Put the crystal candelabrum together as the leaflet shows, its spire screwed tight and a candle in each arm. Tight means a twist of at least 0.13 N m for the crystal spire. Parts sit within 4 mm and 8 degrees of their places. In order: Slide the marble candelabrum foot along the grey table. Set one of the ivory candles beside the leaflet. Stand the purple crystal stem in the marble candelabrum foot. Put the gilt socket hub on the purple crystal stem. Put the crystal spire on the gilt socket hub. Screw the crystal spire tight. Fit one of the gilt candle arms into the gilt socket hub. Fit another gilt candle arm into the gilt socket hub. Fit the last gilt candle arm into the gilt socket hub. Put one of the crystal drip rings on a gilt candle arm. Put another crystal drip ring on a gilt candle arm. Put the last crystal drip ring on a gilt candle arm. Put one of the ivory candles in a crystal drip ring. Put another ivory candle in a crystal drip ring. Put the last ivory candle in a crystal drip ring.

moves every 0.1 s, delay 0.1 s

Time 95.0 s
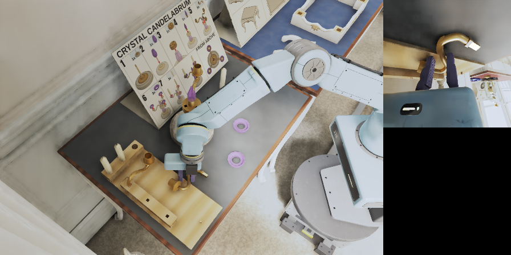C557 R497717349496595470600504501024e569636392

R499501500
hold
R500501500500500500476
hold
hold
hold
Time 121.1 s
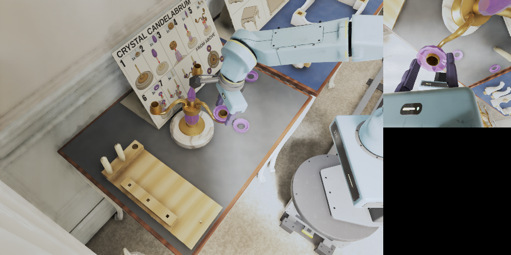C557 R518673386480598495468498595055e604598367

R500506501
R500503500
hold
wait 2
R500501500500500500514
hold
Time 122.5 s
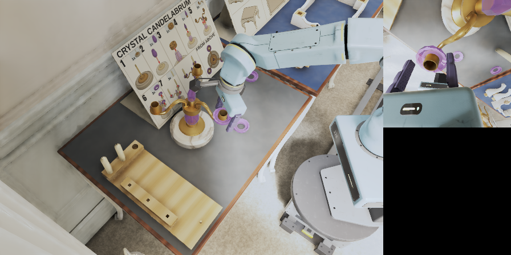C557 R518674386479598495468498595069e603598367

hold
hold
R500491500
R501483502
R508483508500503501500
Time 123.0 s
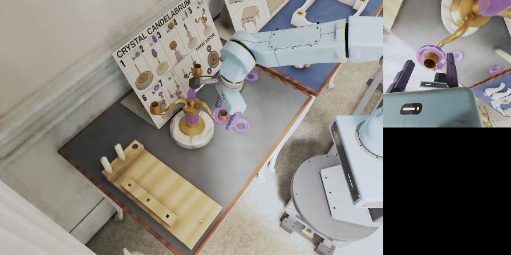C557 R518672386479598495468498595069e603598367

R516491515499508502503
R527506524499512502500
R535520531499515503500
R537529533498518504500
R535534531498518504500
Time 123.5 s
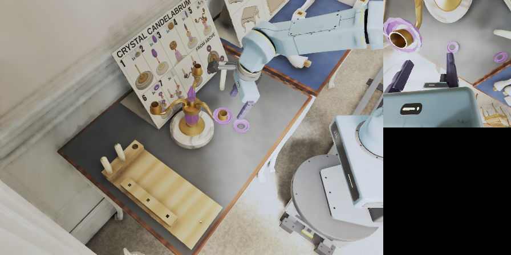C557 R533676400473596499491499600072e614591371

R528541525499514503500
R521546518500510502500
R512544511500506501500
R507537506e482508513
R503526502500501500500
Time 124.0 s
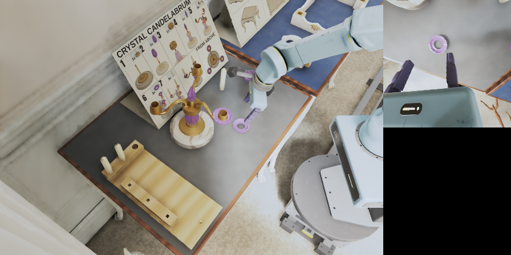C557 R543699409470595503508500600072e609593376

R501517500500501500500
R500510499
R500505500
hold
hold
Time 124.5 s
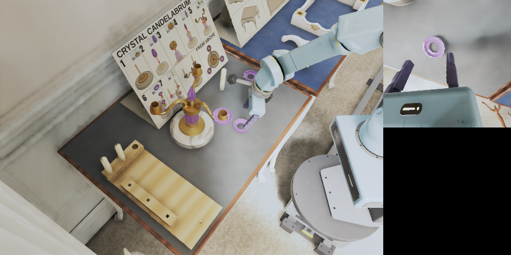C557 R544704409470595503509500600072e605595378

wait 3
R498508499
R497516499
R497520499
R498519499
R498518499
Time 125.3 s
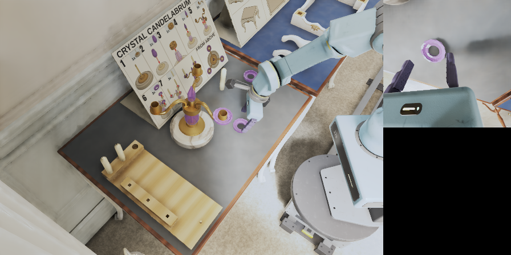C557 R543711408470595503509500600072e600598380

R498517499
R499512498
R499507497
R499503498
hold
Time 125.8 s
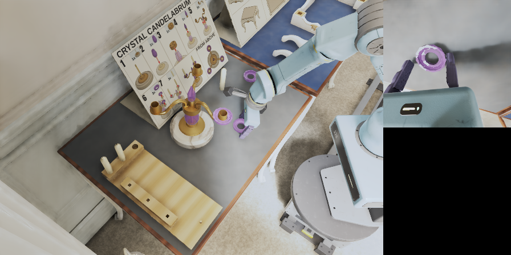C557 R542718407470595503509500600072e596601383

hold
R500499500500500501460
R500500500500500501460
R500500500500500500460
R500500500499500500460
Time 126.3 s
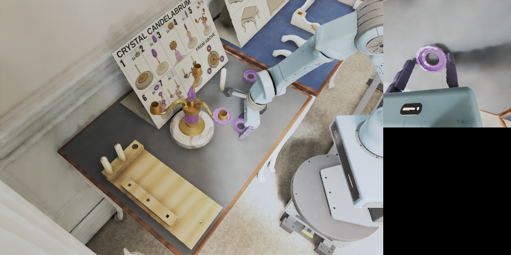C557 R542718407469595503509500600060e597601384

R500500500500500500460
R500500500500500500490
R500500499500500500490
R500500501500500500490
hold
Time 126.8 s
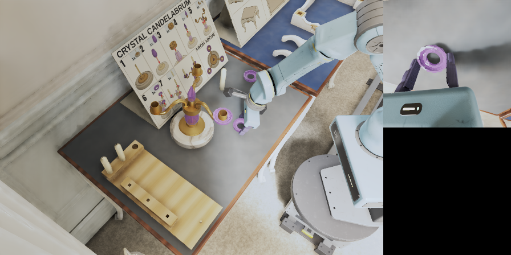C557 R542718407469595503509500600054e597601384

hold
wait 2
R500490500
R500479500
R500467499
R500458500
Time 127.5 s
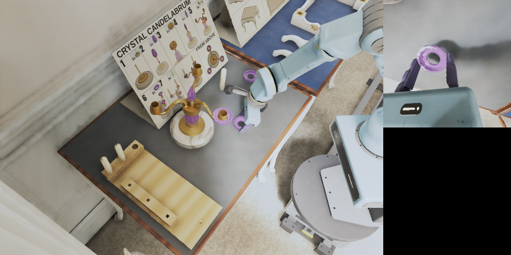C557 R542712407469595502509500600054e601597379

R499449501
R497446503
R490447506
R482449511
R472456517499498500500
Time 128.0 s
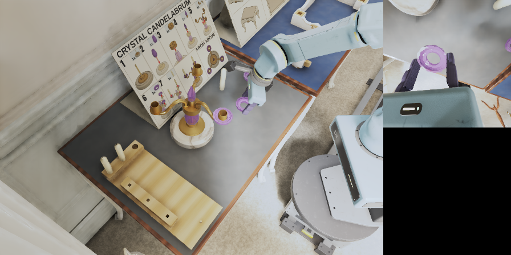C557 R540686408469595502509500600054e613591373

R465463521499496500500
R459471525499495500500
R456478526498495500500
R456482527498495501500
R457484526499496501500
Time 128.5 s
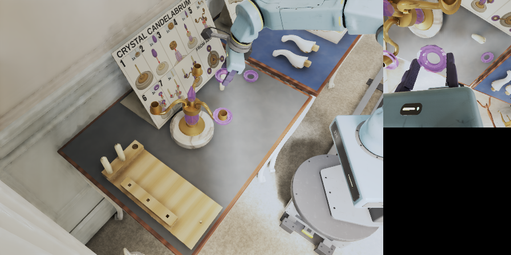C557 R518666422470595498501503600054e599599382

R463490522499496501500
R471499518499497501500
R482505512
R492508504500499501500
R498507501
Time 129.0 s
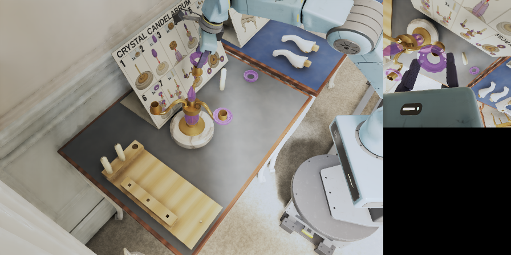C557 R503664432469595495496504600054e588609391

R500504501
R500502500
hold
hold
hold
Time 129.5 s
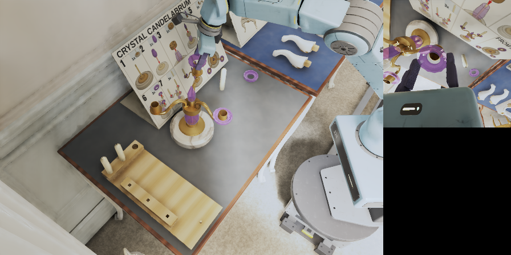C557 R503666432469595495496504600054e588609391

hold
R500504499
R501508498
R500509498
R500508499
R500509500
R500510500
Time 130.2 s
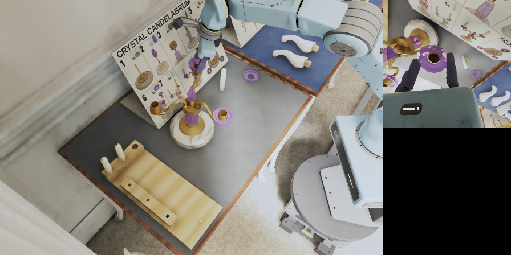C557 R503670431469595495496504600054e587609390

R500511499
R500511499
R500508500
R500503500
hold
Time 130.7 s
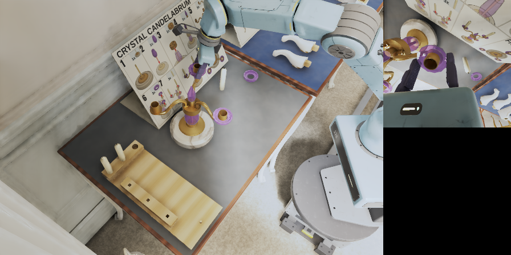C557 R503675431469595495496504600054e586610390

hold
hold
R500501500501500500514
hold
R500501500500500500500
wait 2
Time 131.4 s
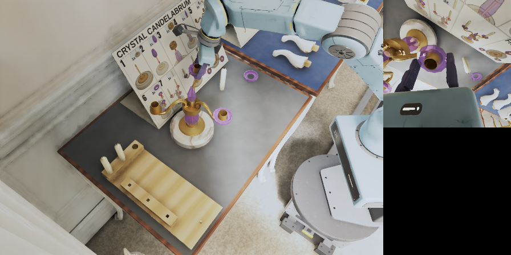C557 R503675431469595495496504600054e586610390

hold
hold
hold
hold
R500500502
